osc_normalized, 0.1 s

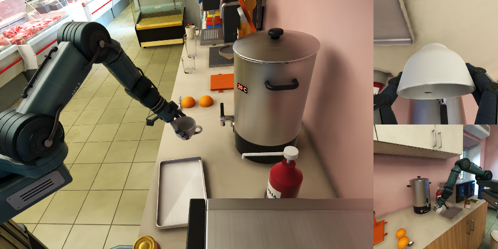R 546 -58 125, 44 -32 -84, 59 81 0, 74, tips 0 -45 122, 10 43 123, -10 43 123. Camera 178 -612 672, 44 64 -63, 76 -64 -13

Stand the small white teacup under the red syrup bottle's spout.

[-0.060, -0.137, 0.017, 0.002, -0.001, -0.085, -0.12, 0.000, -0.008, 0.000, 0.000, 0.000, 0.000, 0.000, 0.008, 0.000]
